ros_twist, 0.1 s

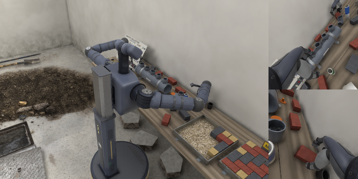R 681 -179 844, 0 0 -100, 73 68 0, 66, tips 15 6 125, 24 87 125, 6 87 125, -10 41 66, -21 39 59. L 410 380 1009, 0 0 -100, -93 38 0, 54, tips 15 -13 125, 24 -81 126, 6 -81 125, -10 -40 66, -22 -39 59. Base. Camera -567 -1032 1875, 47 68 -56, 83 -55 2

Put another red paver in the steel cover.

right_twist: {linear: {x: -0.004, y: 0.000, z: -0.096}, angular: {x: 0.00, y: 0.00, z: 0.04}}
right_gripper: {position: 0.066}
right_thumb: {thumb_x: 0.000, thumb_y: 0.000, thumb_z: 0.000}
right_index: {index_x: 0.000, index_y: 0.000, index_z: 0.000}
right_middle: {middle_x: 0.000, middle_y: 0.000, middle_z: 0.000}
right_ring: {ring_x: 0.000, ring_y: 0.000, ring_z: 0.000}
right_little: {little_x: 0.000, little_y: 0.000, little_z: 0.000}
left_twist: {linear: {x: 0.000, y: 0.000, z: 0.000}, angular: {x: 0.00, y: 0.00, z: 0.00}}
left_gripper: {position: 0.053}
left_thumb: {thumb_x: 0.000, thumb_y: 0.000, thumb_z: 0.000}
left_index: {index_x: 0.000, index_y: 0.000, index_z: 0.000}
left_middle: {middle_x: 0.000, middle_y: 0.000, middle_z: 0.000}
left_ring: {ring_x: 0.000, ring_y: 0.000, ring_z: 0.000}
left_little: {little_x: 0.000, little_y: 0.000, little_z: 0.000}
cmd_vel: {linear: {x: 0.000, y: 0.000}, angular: {z: 0.00}}
